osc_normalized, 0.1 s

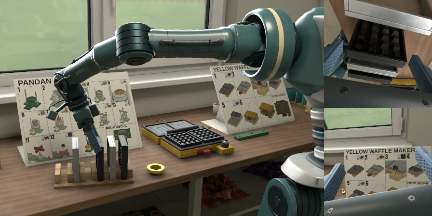R 488 -221 393, 89 44 -7, 45 -88 13, 110. L 272 619 124, 0 -37 -93, 100 0 0, 104. Base. Camera -841 688 563, 93 -23 -29, -23 -97 3

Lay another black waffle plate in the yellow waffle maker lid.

[0.000, 0.000, 0.000, 0.000, 0.000, 0.000, -1.00, 0.000, -0.003, -0.004, 0.000, 0.000, 0.000, -0.89, 0.000, 0.000, 0.000]
